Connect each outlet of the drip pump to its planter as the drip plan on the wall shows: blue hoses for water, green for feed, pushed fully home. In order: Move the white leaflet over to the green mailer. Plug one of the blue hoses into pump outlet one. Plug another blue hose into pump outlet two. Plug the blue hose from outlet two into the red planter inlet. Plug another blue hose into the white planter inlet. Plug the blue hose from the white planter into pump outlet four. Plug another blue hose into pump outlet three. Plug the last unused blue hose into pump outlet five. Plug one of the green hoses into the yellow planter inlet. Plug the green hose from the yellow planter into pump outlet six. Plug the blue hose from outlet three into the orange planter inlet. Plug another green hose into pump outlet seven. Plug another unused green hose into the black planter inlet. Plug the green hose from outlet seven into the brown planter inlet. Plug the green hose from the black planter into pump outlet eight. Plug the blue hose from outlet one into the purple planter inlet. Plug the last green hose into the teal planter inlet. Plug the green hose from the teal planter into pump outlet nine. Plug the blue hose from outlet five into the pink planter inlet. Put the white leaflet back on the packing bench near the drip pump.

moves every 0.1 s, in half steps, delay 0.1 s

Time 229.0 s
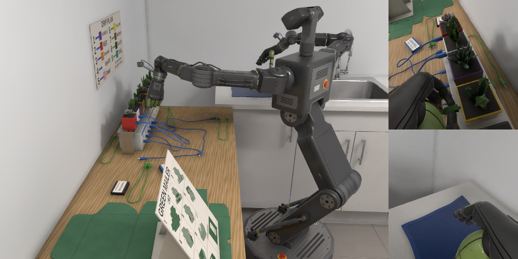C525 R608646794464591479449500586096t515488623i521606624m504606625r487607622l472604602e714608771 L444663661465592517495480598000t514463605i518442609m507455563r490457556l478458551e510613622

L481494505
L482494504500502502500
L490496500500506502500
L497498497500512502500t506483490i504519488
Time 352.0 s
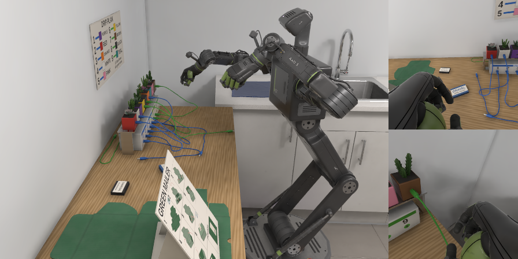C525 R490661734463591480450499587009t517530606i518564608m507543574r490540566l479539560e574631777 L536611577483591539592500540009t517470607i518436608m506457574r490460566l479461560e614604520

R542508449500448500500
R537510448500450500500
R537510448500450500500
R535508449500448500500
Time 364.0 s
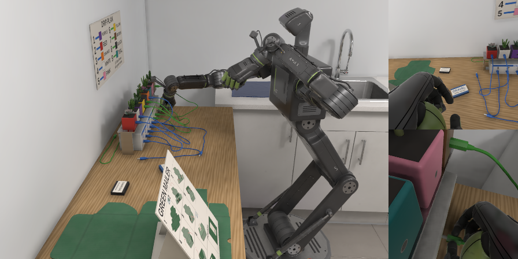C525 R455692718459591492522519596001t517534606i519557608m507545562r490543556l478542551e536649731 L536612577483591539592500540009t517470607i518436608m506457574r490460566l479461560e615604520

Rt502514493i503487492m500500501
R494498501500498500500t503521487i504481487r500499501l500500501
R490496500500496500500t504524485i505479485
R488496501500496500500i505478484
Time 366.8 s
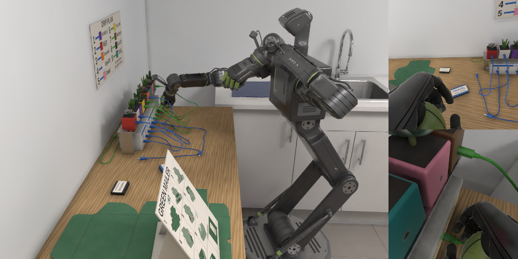C525 R455689717457589487507518598009t517530606i518564608m506543574r490541565l478539558e539649737 L536612577483591539592500540009t517470607i518436608m506457574r490460566l479461560e615604519

R504496501498498500500r500499501l500500502
Rl500500501
hold
R508496500500498500500
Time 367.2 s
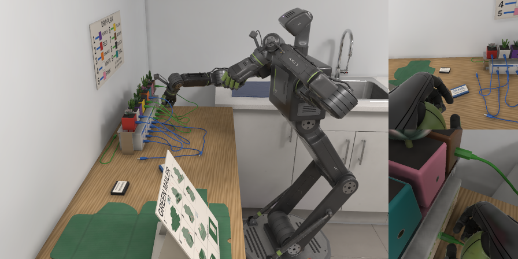C525 R455688717457589486506519598009t517530606i518564608m507543574r490540566l479539559e539649738 L536612577483591539592500540009t517470607i518436608m506457574r490460566l479461560e615604520

R533482499502492501500
R561466498504482501500
R586458499511470502500
R598458498519460504500
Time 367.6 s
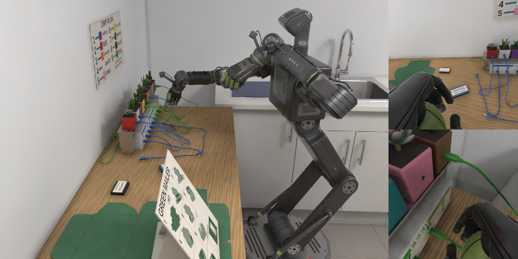C525 R467683716458589484493514599009t517530606i518564608m507543574r490540566l479539559e545649748 L536612577483591539592499540009t517470607i518436608m506457574r490460566l479461560e615604519

R600456495521454503500e550478573
R597452492519454502500e548472567
R591446487515454501500e544464558
R586438482509454502500e542460550
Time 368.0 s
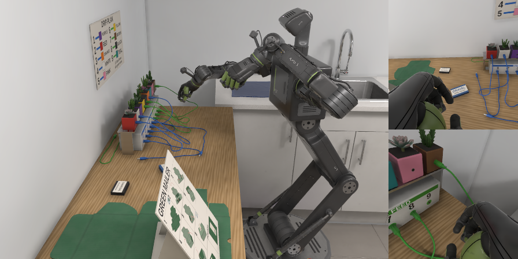C525 R487672714462591483460501592009t517530606i518564608m507543574r490540566l479539559e555643762 L536612577483591539592500540009t517470607i518436608m506457574r490460566l479461560e615604520

R581430477504454501500e541462546
R571430477502456500500
R544454486500472498500
hold
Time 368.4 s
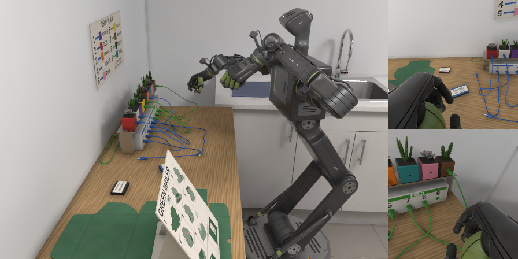C525 R501660710468591474436499577009t517530606i518564608m507543574r490540566l479539559e563636770 L536611577483591539592500540009t517470607i518436608m506457574r490460566l479461560e615604520

hold
hold
hold
hold
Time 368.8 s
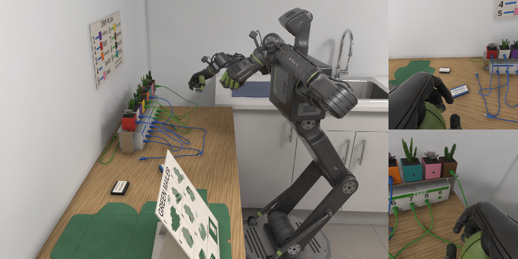C525 R501660710468591474436500577009t517530606i518564608m507543574r490540566l479539559e563636770 L536612577484591539592499540009t517470607i518436608m506457574r490460566l479461560e614604520

B501504500
B503512499
B505521499
B506530499
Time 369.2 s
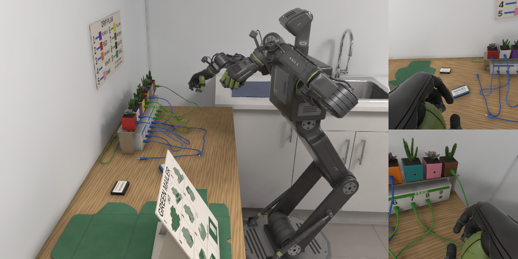C525 R501660706468591473436500577009t517530606i518564608m507543574r490540566l479539559e563636765 L535611574483591539592500540009t517470607i518436608m506457574r490460566l479461560e614604515

B508538498
R503496493 B510545497
B512550497
B512555497
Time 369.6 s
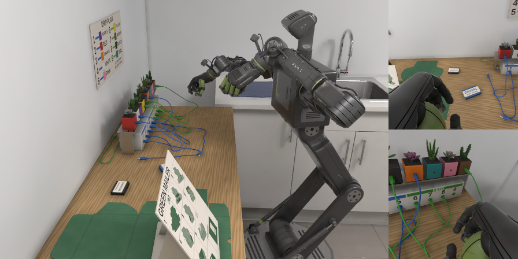C525 R500659687468591474436500577009t517530606i518564608m507543574r490540566l479539559e562636746 L533612554484591539592500539009t517470607i518436608m506457574r490460566l479461560e612604496

B513559497
B514562496
B515563496
B514563496
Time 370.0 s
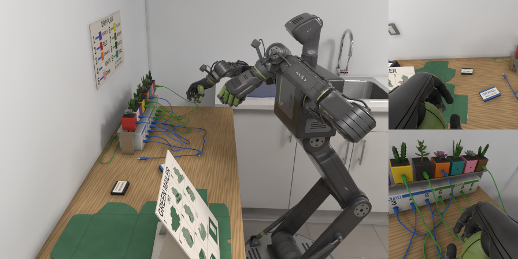C525 R498660661468591474437500578009t517530606i518564608m507543574r490540566l479539559e561636720 L530612528484591539592500538009t517470607i518436608m506457574r490460566l479461560e607604469

B514563497
B514561497
B513557497
B512552497
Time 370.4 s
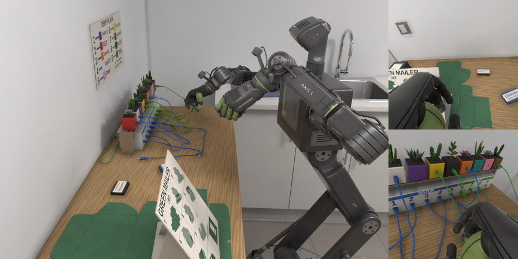C525 R496660635468591475438500578009t517530606i518564608m507543574r490540566l479539559e559636694 L526612501485590540593499537009t517470607i518436608m506457574r490460566l479461560e603604442

B511547497
B509541497
B507533498
B505525499
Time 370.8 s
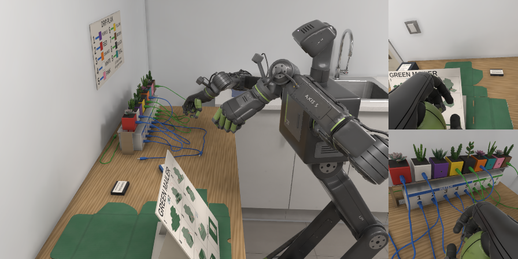C525 R494659617467591475439500579009t517530606i518564608m507543574r490540566l479539559e559636676 L524612483485590540593499536009t517470607i518436608m506457574r490460566l479461560e600604423

B504517499
B502508499
hold
hold
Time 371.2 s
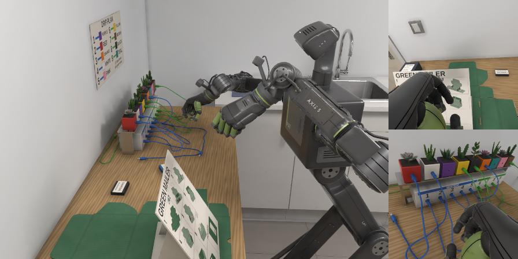C525 R494660613467591475439500579009t517530606i518564608m507543574r490540566l479539559e558636671 L523612479485590540593499536009t517470607i518436608m506457574r490460566l479461560e599604419

hold
hold
hold
hold
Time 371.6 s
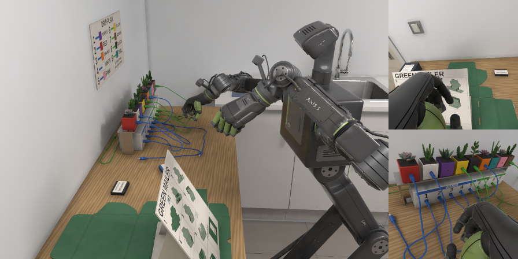C525 R494660613467591475439500579009t517530606i518564608m507543574r490540566l479539559e558636671 L523612480485591540593500536009t517470607i518436608m506457574r490460566l479461560e600604419

hold
hold
R479522470500514500500
R455546437500528500500
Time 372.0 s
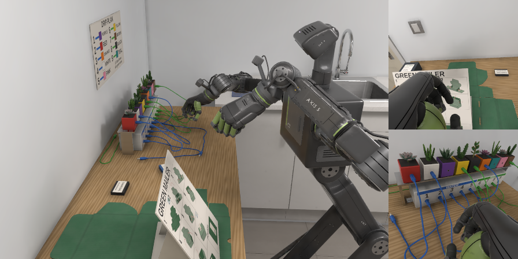C525 R492661611466591476442500581009t517530606i518564608m507543574r490540566l479539559e554638668 L524611480485591540593500536009t517470607i518436608m506457574r490460566l479461560e600604419

R443556421500534500500
R441554423500534500500e417526400
R434554437502528501500e435508413
R427550457502522501500e451510423
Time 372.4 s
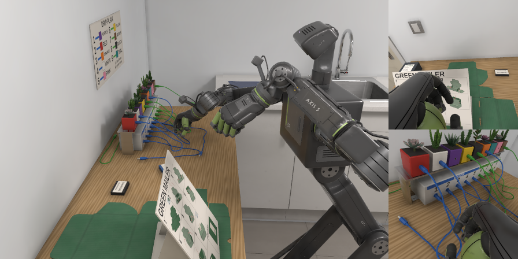C525 R478674596461591486463499593009t517530606i518564608m507543574r490540566l479539559e536646647 L523612479485591540593499536009t517470607i518436608m506457574r490460566l479461560e600604419

R417546478500514502500e468510442
R407544497499506502500
R401540507
R408538509
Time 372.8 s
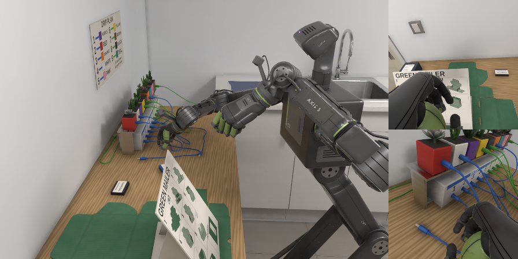C525 R458684593460591489469498595009t517530606i518564608m507543574r490540566l479539559e530648635 L523612479485591540593500536009t517470607i518436608m506457574r490460566l479461560e600604419

R445522509
R483506506
hold
R503496503
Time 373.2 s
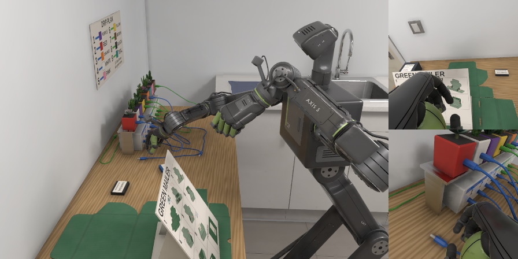C525 R451688594460591489469498595009t517530606i518564608m507543574r490540566l479539559e529648632 L523612479485591540593500536009t517470607i518436608m506457574r490460566l479461560e600604419

hold
hold
R481518496
R466536494
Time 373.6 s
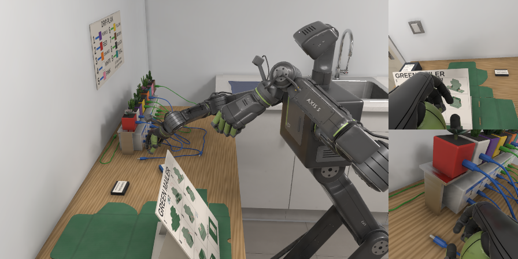C525 R449689594460591488469498595009t517530606i518564608m507543574r490540566l479539559e529648631 L523612480485591540593500536009t517470607i518436608m506457574r490460566l479461560e600604419

R474538494500498498500
R487530499
R499524502e501504496
R503522503
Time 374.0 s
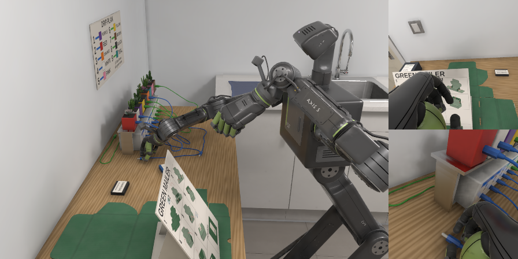C525 R445697593461591488468499595009t517530606i518564608m507543574r490540566l479539559e528650627 L523612479485591540593499536009t517470607i518436608m506457574r490460566l479461560e600604419

R502512501
R502506501
hold
Rt500499501
Rt500504501i501496501
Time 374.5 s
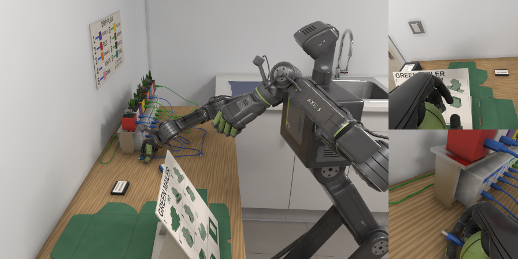C525 R445697593460591488468498595009t518530606i518564607m507543574r490540566l479539559e528651627 L523612479485590540593500536009t517470607i518436608m506457574r490460566l479461560e600604419

hold
Ri501495500
Rt499503500i500495500
Ri500495500
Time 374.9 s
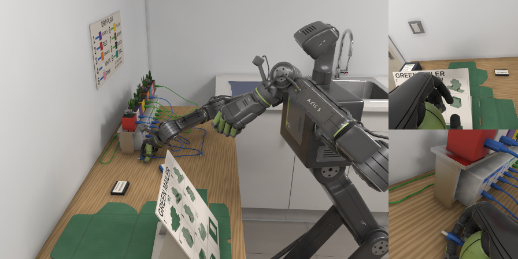C525 R445697593460591488468499595003t518534606i519559608m507543574r490540566l479539559e528651627 L523612479485590540593500536009t517470607i518436608m506457574r490460566l479461560e600604419

Rt500499499i500499499
Rt500504497i501496497m500500498r500501498l500500498
Rt501508495i502492495m500500497r500500497
R502502501t500509496i501492496m500500497r500500497l501500497
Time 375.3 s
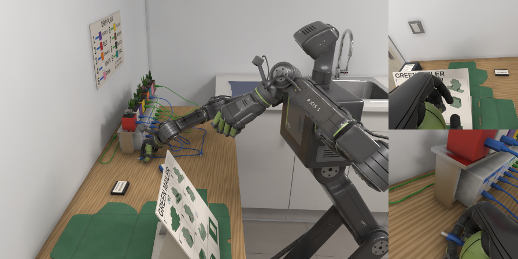C525 R445698593460591488468499595001t518535605i519558606m507544572r490540564l478539558e528651627 L523612479485591540593499536009t517470607i518436608m506457574r490460566l479461560e600604419

R502490501t501509497i501491497m500500497r500500497
R504474501m500500497r500500497l501501498
R507460496500498502500t501507498i501492497m500500497r500500497l501501498
R513450487500496502500t501504499i501495498m500500497r500500497l500500498
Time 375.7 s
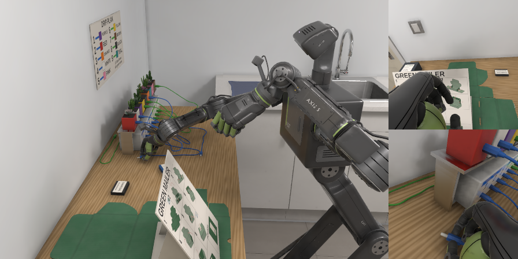C525 R446693592460591488467498594000t518535606i519557608m507544568r490540561l479540555e528649628 L523612479485591540593499536009t517470607i518436608m506457574r490460566l479461560e600604419

R526434469500490500500t501503499i501496498m500500497l500500498
R539420454500482498500m500500497r500501497l500500498e492468508
R552420451500476500500t500505498m500500497l500501498
R561422455500474500500t501506497i501495497m500501498
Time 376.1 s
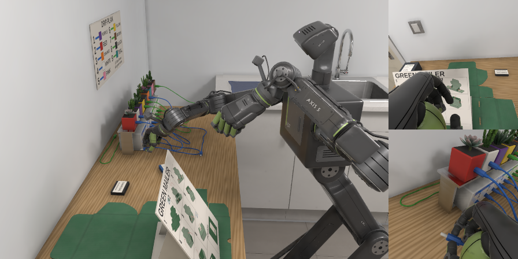C525 R453678583462591483456498590001t518534606i519557608m507544565r491541557l479540552e527644630 L523612479485590540593499536009t517470607i518436608m506457574r490460566l479461560e600604419

R567424460500472498500t501507496i501493496m500501498r499501499l500501499
R571426463500470498500t501508496m500501499l500501499
R579432478500470500500t501509496i501492495r499501499e508476533
R585436495500468500500t501510496i501491495r500502499e515476546
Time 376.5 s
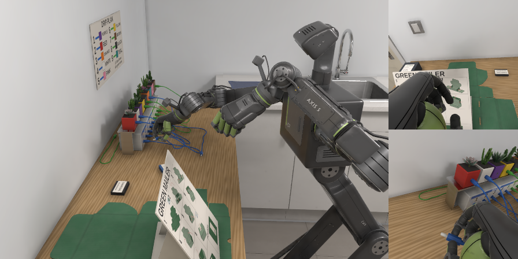C525 R468662575466591475438499579001t518535605i518557607m507545563r490542556l478542551e528639635 L523612479485590540593499536009t517470607i518436608m506457574r490460566l479461560e600604419

R589446520500470498500i502491495e525478562
R593456540500472498500i502490495e536470578
R595462548500470498500t502510495e549464587
R588464545500472498500e553468578
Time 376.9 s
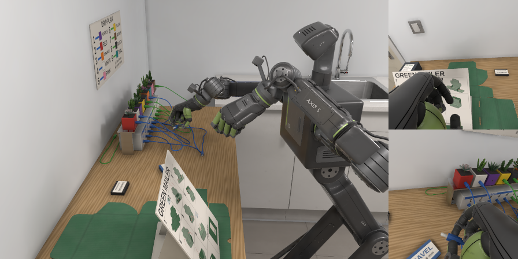C525 R488652581473591468422499563001t517535606i519557608m507545563r490543556l478542551e535633651 L523612480485590540593500536009t517470607i518436608m506457574r490460566l479461560e600605419

R556478528500484498500
R519492510500494498500
Rt501509496i502491495
Rt501505498i501494497
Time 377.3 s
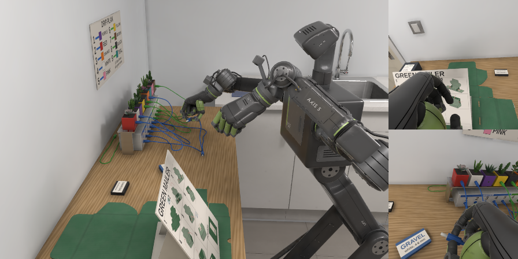C525 R495650584476591466418500557001t518535606i519557608m507545563r490543556l478542551e540631657 L523612480485591540593499536009t517470607i518436608m506457574r490460566l479461560e600604419

Rt501504499i501495498
hold
R505498503
R505498503t501505498
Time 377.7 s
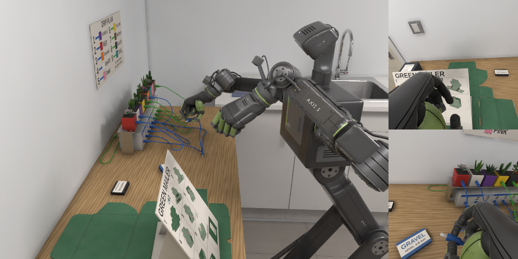C525 R495650584476591466418500557002t518534606i519557608m507545563r490543556l478542551e540631657 L523612480485591540593500536009t517470607i518436608m506457574r490460566l479461560e600604419

R504498501
hold
hold
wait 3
R504496544500502500500
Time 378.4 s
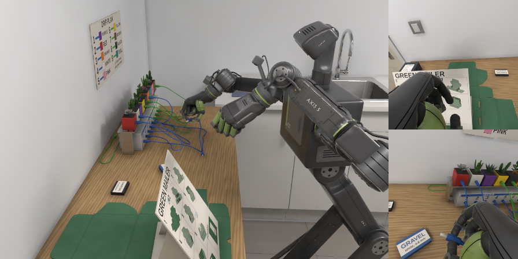C525 R495650584476591466418500557002t518534606i519557608m507545563r490543556l478542551e540631657 L523612480485591540593500536009t517470607i518436608m506457574r490460566l479461560e600604419

R507492585500506500500
R511490602498508500500
R511492602498508500500
R505494600500510500500
